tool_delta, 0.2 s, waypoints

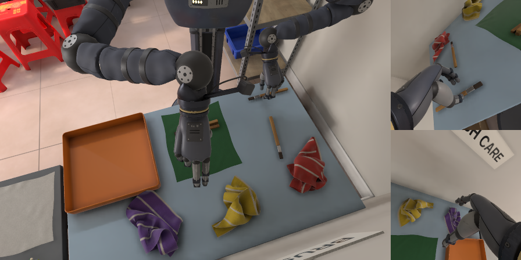R -2 524 187, 0 100 0, -3 0 -100, 96, tips 15 -12 123, 24 105 124, 6 106 125, -10 40 66, -21 39 59. L 270 801 584, 0 100 0, -27 0 96, 31, tips 15 -24 125, 24 -69 125, 7 -70 126, -10 -40 66, -22 -40 59. Base. Camera 847, -3 89 45, 100 3 0

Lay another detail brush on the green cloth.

R500500500t500500500i500500500m499500500r500500500l500500500 L474507506500500500499t500500500i500500500m500500500r500500500l500500499
